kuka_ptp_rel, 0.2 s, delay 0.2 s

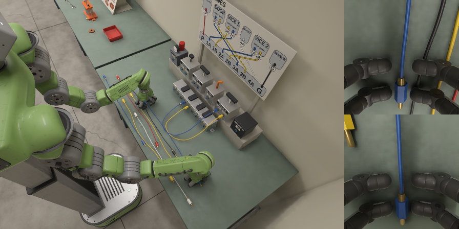R joints 28 7 30 67 133 130 106, 485 -414 -3, 1 0 -100, 100 -2 1, 20, tips 19 -18 130, 18 19 130, -18 19 130, -18 -18 130. L joints -10 3 23 83 126 140 141, 489 127 -2, 0 0 -100, -100 -9 0, 21, tips 18 18 130, 18 -18 131, -18 -19 130, -18 18 129. Torso joints 722. Base. Camera 215 -575 1049, 30 45 -84, 85 -53 2

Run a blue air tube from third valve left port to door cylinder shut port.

R: GRIP(9.7)
R: SET_middle({middle_x 0.0, middle_y -1.6, middle_z 0.9})
L: PTP_REL {A1 0.02, A2 0.05, A3 -0.03, A4 -0.05, A5 0.03, A6 -0.02, A7 0.00}
L: GRIP(9.4)
L: SET_thumb({thumb_x 0.0, thumb_y -1.3, thumb_z -0.1})
L: SET_index({index_x 0.0, index_y 2.2, index_z 0.1})
L: SET_middle({middle_x 0.0, middle_y 1.6, middle_z 0.0})
L: SET_ring({ring_x 0.0, ring_y 4.5, ring_z 0.2})
